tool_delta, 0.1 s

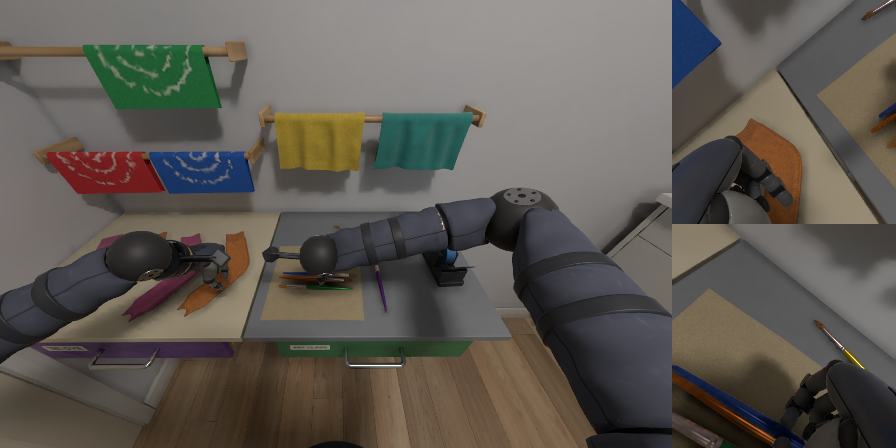R -34 492 382, 0 100 0, 9 0 100, 1, tips 18 34 106, 19 56 108, 6 45 65, -10 42 57, -22 41 52. L -271 438 331, 0 100 0, 0 0 -100, 7, tips 15 -31 124, 15 -63 126, 6 -43 74, -10 -40 66, -21 -39 59. Base. Head 0 39. Camera 1316, 0 63 78, 100 0 0

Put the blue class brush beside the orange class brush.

R508493504500500501499t501503499i501497498m500500500r500500500l501499501 L500500500500500500499t500501500i500500500m500500500r500500500l500500500 B500500500
